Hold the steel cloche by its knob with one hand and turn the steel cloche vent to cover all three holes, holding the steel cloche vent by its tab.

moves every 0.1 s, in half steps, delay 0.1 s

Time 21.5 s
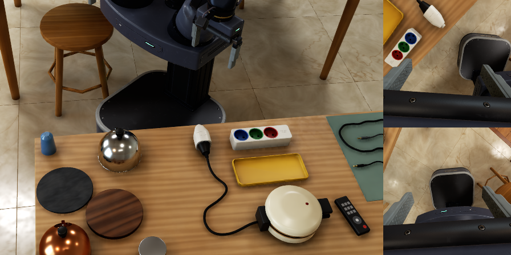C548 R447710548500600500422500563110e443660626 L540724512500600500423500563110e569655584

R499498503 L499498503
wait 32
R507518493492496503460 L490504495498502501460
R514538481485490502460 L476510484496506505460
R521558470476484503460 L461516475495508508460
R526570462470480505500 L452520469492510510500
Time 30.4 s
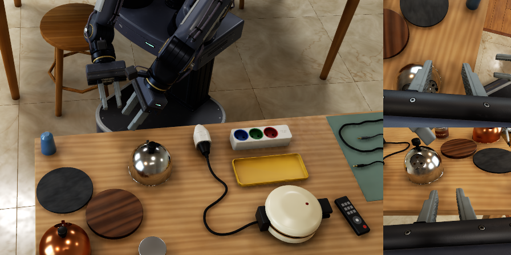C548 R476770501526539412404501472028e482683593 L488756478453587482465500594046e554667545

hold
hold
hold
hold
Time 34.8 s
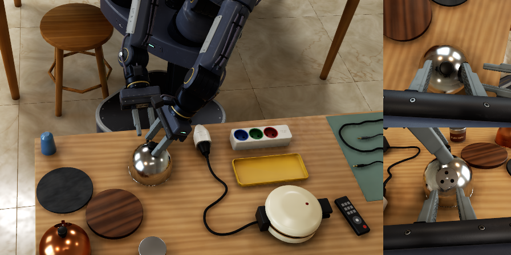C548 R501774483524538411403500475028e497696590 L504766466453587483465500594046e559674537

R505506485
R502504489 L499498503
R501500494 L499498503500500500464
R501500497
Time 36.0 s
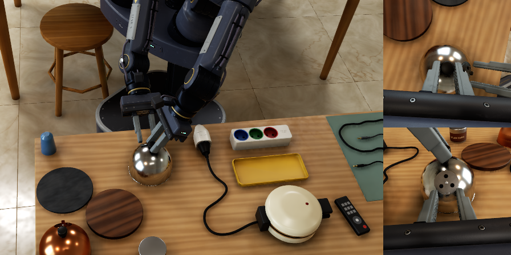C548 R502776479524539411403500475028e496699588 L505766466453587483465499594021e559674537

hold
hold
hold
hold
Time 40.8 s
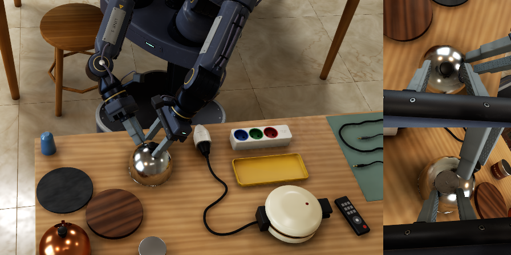C548 R498775476556554437473440425029e483706580 L504767466453587483464500593050e559674537

R481474526 L518462510
R473464536e501462516 L525444513
R463450542 L532428513
R458436550 L536412515
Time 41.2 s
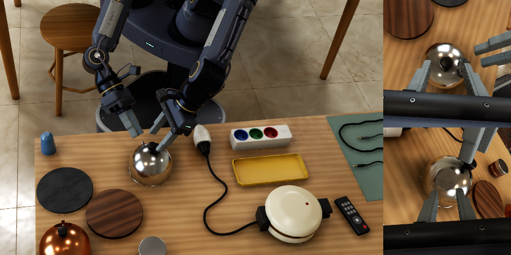C548 R495771480555554437473440425029e483700583 L508760467453587483464500593050e561671542

R461438546 L533416515
R468450539 L525432513
R482472523 L514460508
R490486511 L507482503
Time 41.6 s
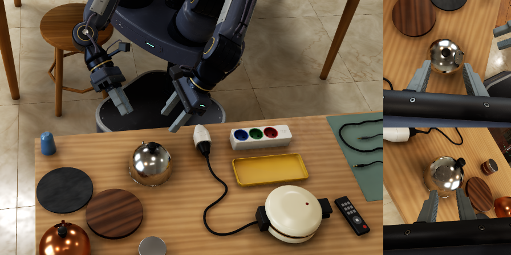C548 R487759489555554437473440425029e481688589 L514744470453587482464500593050e563665550

hold
hold
hold
hold
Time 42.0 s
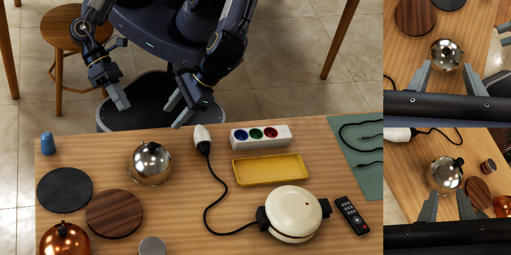C548 R486758490555554437473440425029e481687590 L515742470453587483464500593050e563665551

hold
hold
hold
hold
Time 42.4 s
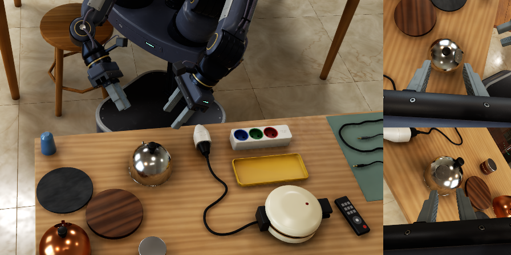C548 R486758490556554437473440425029e481687590 L515742470453587483464500593050e563665551

hold
hold
hold
hold
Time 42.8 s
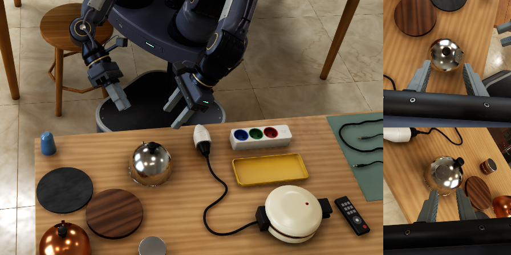C548 R486758490556554437473440425029e481687590 L515742470453587483464500593050e563665551

hold
hold
hold
hold
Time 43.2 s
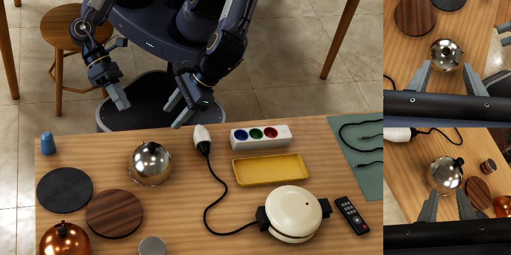C548 R486758490556554437473440425029e481687590 L515742470453587483464500593050e563665551

hold
hold
hold
hold
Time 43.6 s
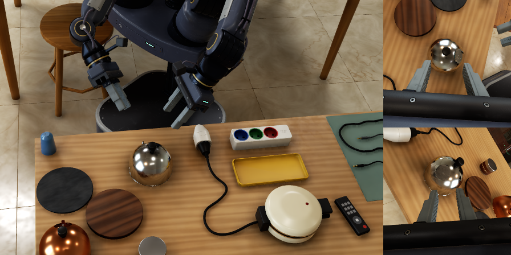C548 R486758490556554437473440425029e481687590 L515742470453587483464500593050e563665551

hold
hold
hold
hold
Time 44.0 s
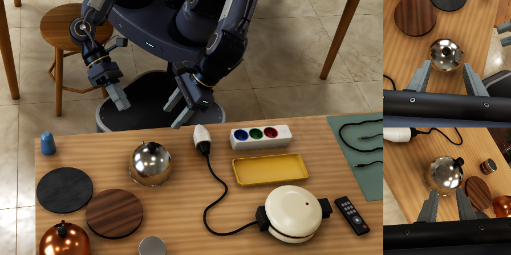C548 R486758490556554437473440425029e481687590 L515742470453587483464500593050e563665551

hold
hold
hold
hold
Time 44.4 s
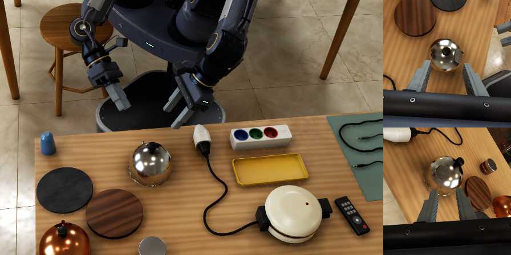C548 R486758490556554437473440425029e481687590 L515742470453587483464500593050e563665551

done
